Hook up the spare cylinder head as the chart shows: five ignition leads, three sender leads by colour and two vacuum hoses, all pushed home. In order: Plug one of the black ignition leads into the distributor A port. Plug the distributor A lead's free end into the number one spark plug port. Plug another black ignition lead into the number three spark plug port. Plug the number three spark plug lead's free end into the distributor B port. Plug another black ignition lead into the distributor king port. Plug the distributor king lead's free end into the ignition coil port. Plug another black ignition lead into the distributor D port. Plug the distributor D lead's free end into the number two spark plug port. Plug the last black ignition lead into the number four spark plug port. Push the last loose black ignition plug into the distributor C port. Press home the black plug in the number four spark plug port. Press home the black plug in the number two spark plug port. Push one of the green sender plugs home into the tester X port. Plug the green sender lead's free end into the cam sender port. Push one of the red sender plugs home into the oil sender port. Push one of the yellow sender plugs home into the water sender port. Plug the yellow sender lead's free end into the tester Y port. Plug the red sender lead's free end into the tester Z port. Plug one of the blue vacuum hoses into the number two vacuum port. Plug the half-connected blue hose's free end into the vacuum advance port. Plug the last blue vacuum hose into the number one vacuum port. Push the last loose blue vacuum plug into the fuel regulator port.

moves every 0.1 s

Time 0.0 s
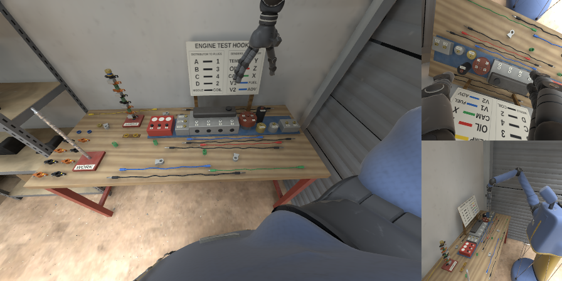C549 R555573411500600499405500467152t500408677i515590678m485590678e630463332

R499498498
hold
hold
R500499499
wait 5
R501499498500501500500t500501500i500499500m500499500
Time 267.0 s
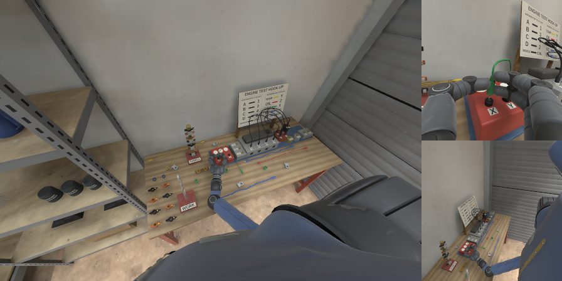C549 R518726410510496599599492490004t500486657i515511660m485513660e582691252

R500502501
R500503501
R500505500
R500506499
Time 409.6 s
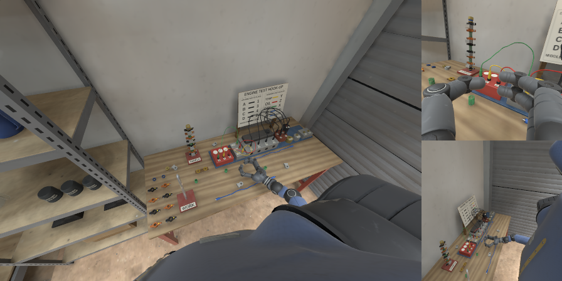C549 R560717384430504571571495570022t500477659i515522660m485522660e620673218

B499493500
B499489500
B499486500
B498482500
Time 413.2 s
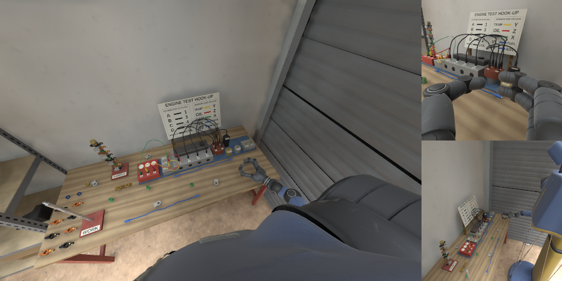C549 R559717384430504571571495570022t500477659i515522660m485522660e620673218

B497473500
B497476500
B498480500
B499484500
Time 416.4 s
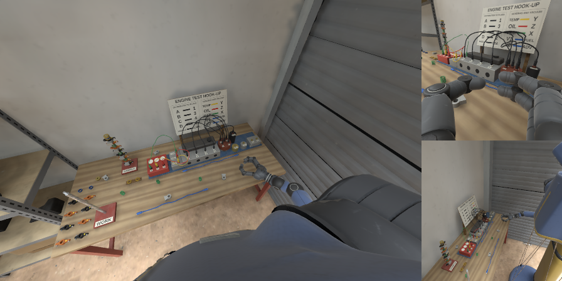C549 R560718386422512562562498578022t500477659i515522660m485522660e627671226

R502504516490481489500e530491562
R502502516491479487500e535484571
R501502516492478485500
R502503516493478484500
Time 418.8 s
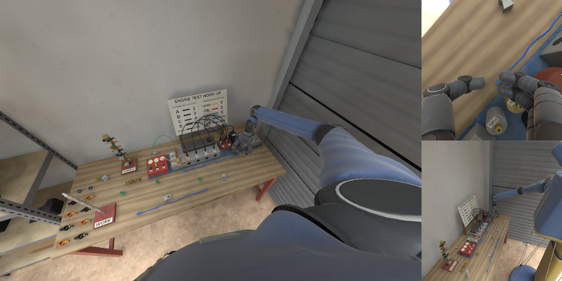C549 R564732418485597479415499553022t500477659i515522660m485522660e634614352

R500507515516472492500e497477516
R502508516515471494500e499488507
R502510516513471496500
R501509514509476498500
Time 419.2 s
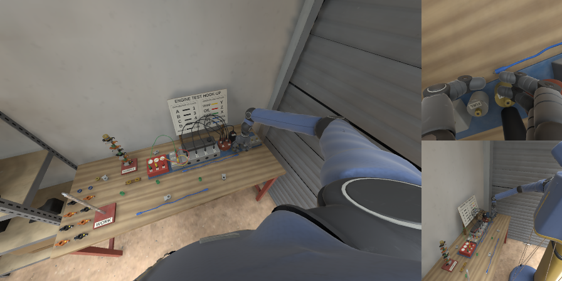C549 R566737427500600498400500509022t500477659i515522660m485522660e633607356

R500507510505483500500
R500504505502490500500
hold
hold
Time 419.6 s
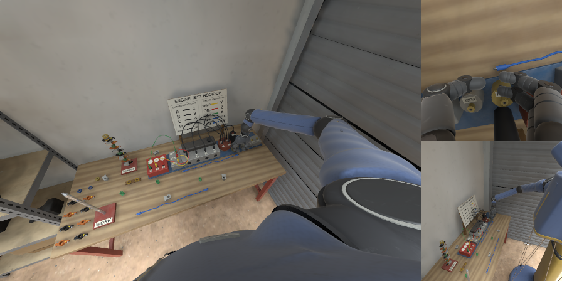C549 R566739429500600500400500496022t500477659i515522660m485522660e632607356

hold
hold
hold
R500497498
hold
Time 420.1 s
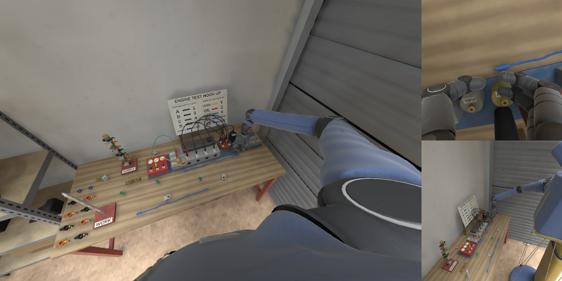C549 R566739429500600500400500496022t500477659i515522660m485522660e632607356

hold
hold
R500508496
R500519493
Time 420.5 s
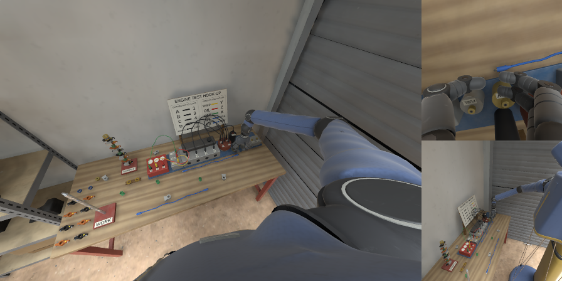C549 R566742428500600500400500496022t500477659i515522660m485522660e632607356

R500527491
R500528492
R499524494
R500518495
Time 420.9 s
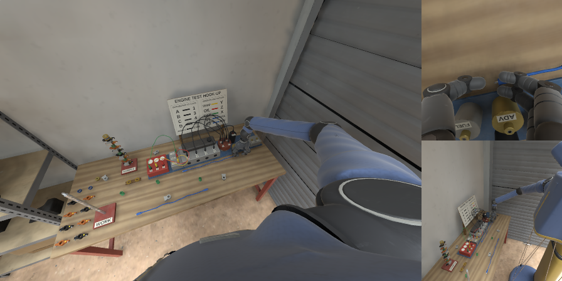C549 R566753426500600500400500496022t500477659i515522660m485522660e630613355

R503509489
R507503479
R509500474
R508498473
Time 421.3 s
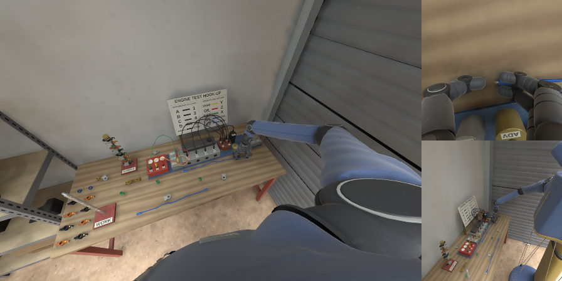C549 R569755418500600500400500496022t500477659i515522660m485522660e634614351

R508495475m500500501e516494491
R507491479
R504479487500501500500
R500469494500505500500
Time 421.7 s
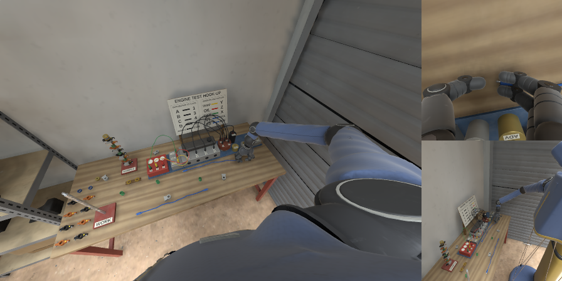C549 R572749411500600501400500498022t500477659i515522660m485522661e641610347

R497469500499517501500
R495477500499530501500
R495484501499537500500
R495488501500539500500e497504500
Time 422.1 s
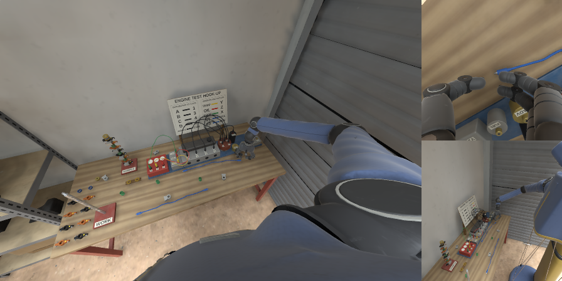C549 R570740412500600500408500540022t500477659i515522660m485522661e644608346

R495489501500540500500e497503500
R495490500500540500500e498505499
R496493499500540500500e497507499
R497496499500540500500
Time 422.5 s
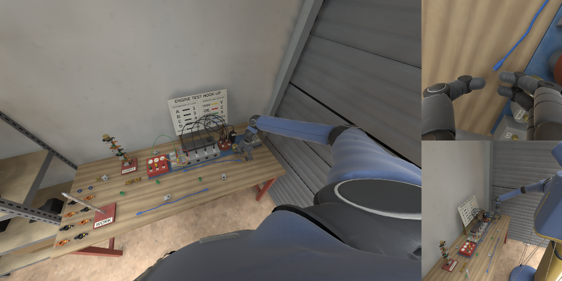C549 R569738412500600500446500584022t500477659i515522660m485522661e644610346

R497500500500540500500
R498504499500538500500
R499504498500529500500
R500502499500519500500
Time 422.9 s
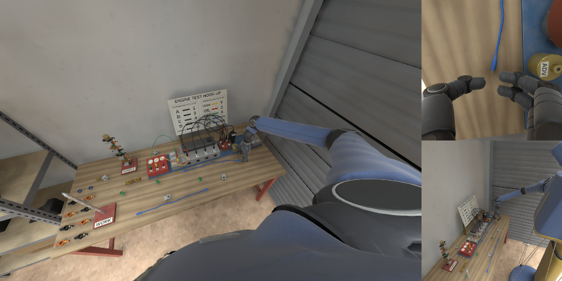C549 R568739412500600500492500600022t500477659i515522660m485522661e643614344

R500500499500509500500
R500499499
hold
hold
R493507500500501500500
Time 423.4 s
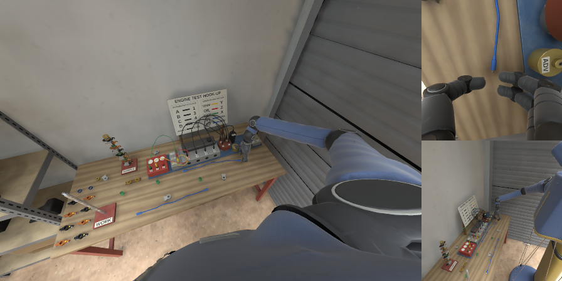C549 R568740412500600500497500600022t500477659i515522660m485522661e642614344

R487516500500503500500
R483525500500503500500
R484527501501503500500
R489524500501502500500
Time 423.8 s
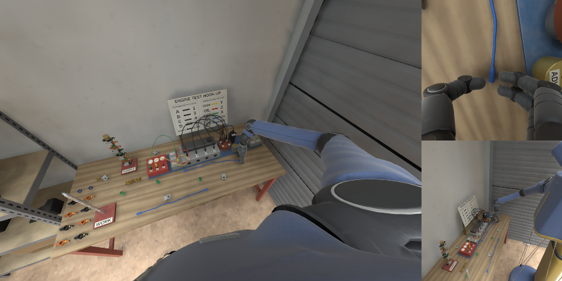C549 R562750413500600499501501600022t500477659i515522660m485522661e636621345

R495518499e491508502
R499511498
R500506499
hold
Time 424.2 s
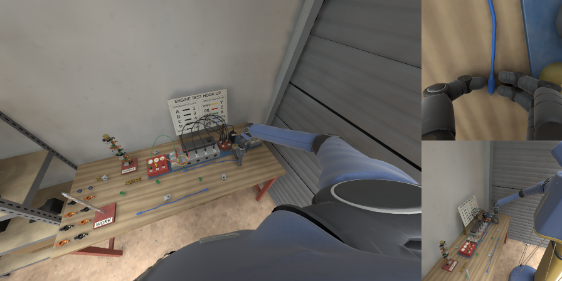C549 R561755413500600500501500600022t500477659i515522660m485522661e633623345

hold
R498499498
R497499498
hold
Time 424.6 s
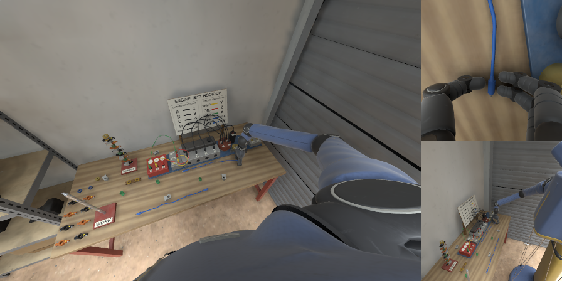C549 R561756413500600500501500600022t500477658i515522660m485521660e633623346

hold
Rm500501500
hold
R499499499500501500500t500504500i500496500m500496500
Ri500495500m500495500
Rt500504500
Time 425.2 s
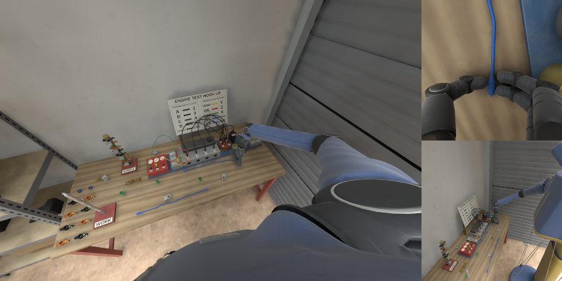C549 R561756413500600500502500600015t500480658i515518660m485518660e633623346

Rt500503500i500495500m500495500
R500499499500499500500t500503500i500495500m500495500
Rt500503500i500495500m500495500
R500499499500501500500t500498500i500495500m500501500
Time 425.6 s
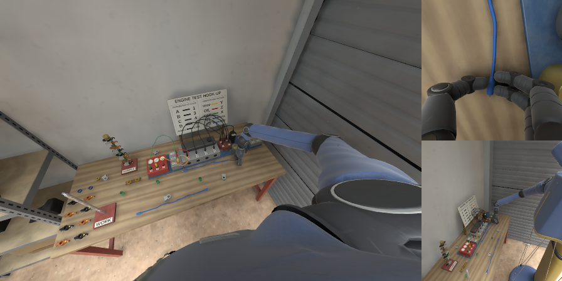C549 R561756413500600500502500600008t500483659i515513660m485514660e633623346

R500499498500501500500i500495500m500501500
R500499498500499500500i500495500
R499499499500499500500i500495500
R499498499t500504499i500498499m500497499
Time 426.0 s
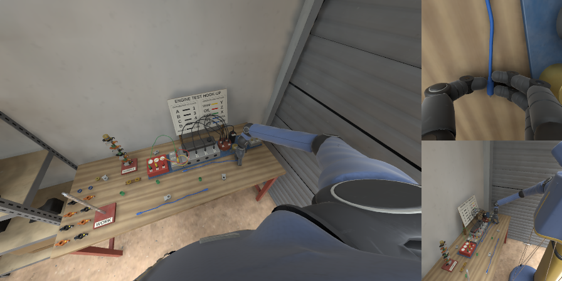C549 R561756413500600500501500600009t500480658i515509660m485515660e633623346

R499492499t500511495i500495496m500492496
R500483499t500516492i500490493m500488494
R500469499501501500500t500516491i500488492m500487493
R501457498501502502500t500515492i500488493
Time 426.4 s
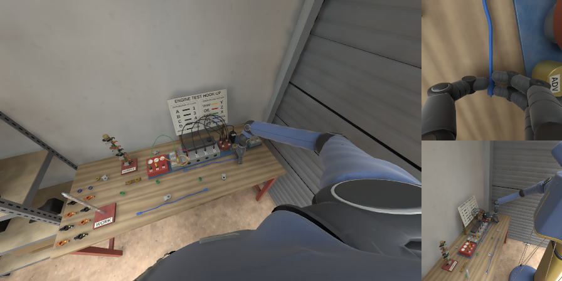C549 R561747413499600501502499600004t500484657i515509660m485513659e636621345

R506448496501505506500
R512443495502509511500m500487494
R517441493504512514500i500487493e552461471
R519440492504514517500t500515492
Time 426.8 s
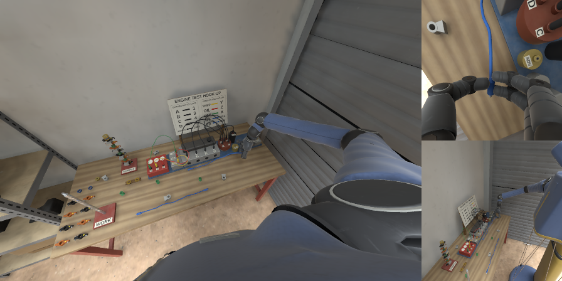C549 R566724411485599507517496599004t500485658i515509660m485513660e652608337

R519439492504515518500
R518440492504514518500
R518441491505513518500
R520442490505512517500
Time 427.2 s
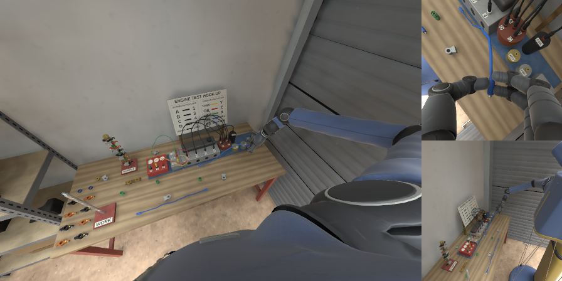C549 R573700408465592518537496593004t500485658i515509660m485513660e673587321

R522445486504509515500
R525447483503506513500
R528451478502503511500
R532453474502499509500
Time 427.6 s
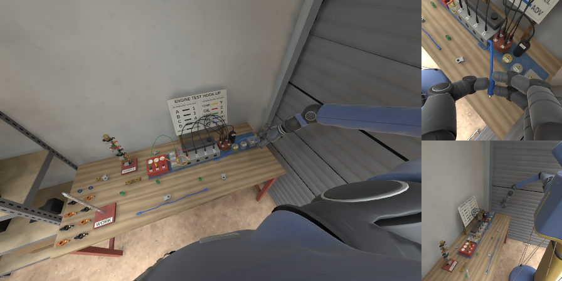C549 R583679401453585525545499589004t500485658i515509660m485513660e685558306

R535457470501495506500e510428468
R538459468501493504500e505433468
R540462468500492502500
R542467469500492502500
